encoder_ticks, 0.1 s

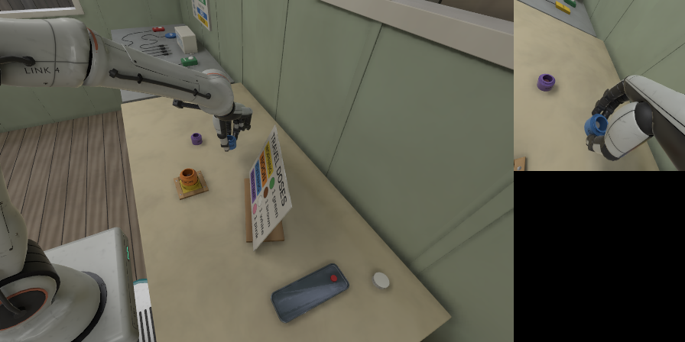R joints -25 15 107 26 32 -62, 581 331 92, 2 -1 -100, 61 79 0, 39, tips 21 36 176, 33 95 178, 8 97 178, -14 60 80, -31 59 72. Torso joints 473. Base. Camera 368 -295 625, 32 61 -72, 90 -44 4
1761,2217,3262,2339,2418,1348,39,21,36,176,33,95,178,8,97,178,-14,60,80,-31,59,72,473,0,0,2048

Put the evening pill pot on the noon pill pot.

1793,2207,3268,2399,2538,1109,25,22,48,174,33,89,177,9,92,176,-14,61,79,-30,59,73,473,0,0,2048
